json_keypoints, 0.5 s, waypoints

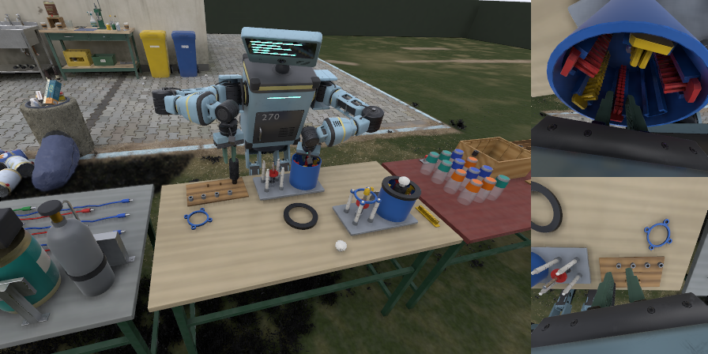R 414 -309 270, 1 0 -100, 25 -97 0, 23. L 285 109 140, -41 23 -88, -49 -87 0, 23. Base. Camera 1294 -402 833, -77 22 -59, 24 97 4
{"right": {"points": [412.8, -309.1, 390.1, 408.3, -288.4, 270.1, 418.9, -329.7, 270.2]}, "left": {"points": [334.7, 81.3, 246.0, 274.6, 90.4, 140.4, 295.7, 127.7, 140.3]}, "base": [0.0, 0.0, 0.000]}

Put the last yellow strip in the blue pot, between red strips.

{"right": {"points": [412.6, -309.1, 390.1, 408.1, -288.4, 270.1, 418.8, -329.7, 270.1]}, "left": {"points": [334.0, 87.0, 289.4, 276.3, 96.2, 182.4, 297.5, 133.5, 182.8]}, "base": [0.0, -0.2, 0.000]}
